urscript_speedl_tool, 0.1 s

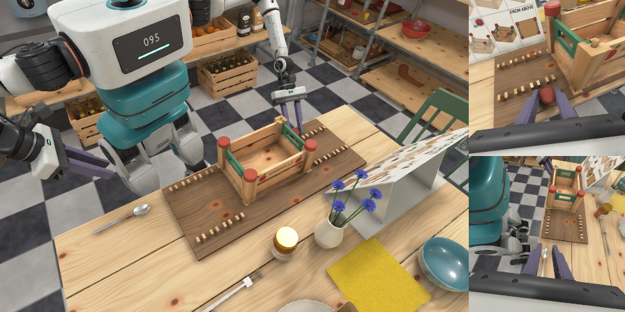R -325 560 422, 49 82 30, 52 0 -86, 27. L 249 767 773, 20 71 -68, -96 0 -28, 40. Base. Camera 801, 1 77 64, 100 -1 0

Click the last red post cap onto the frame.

speedl(in_tool([0.000, 0.000, 0.000, 0.00, 0.00, 0.00]), a=5) # right
rq_move(201) # right
speedl(in_tool([0.038, 0.001, -0.033, 0.00, 0.00, 0.00]), a=5) # left
rq_move(195) # left
set_base([0.000, 0.000, 0.00])
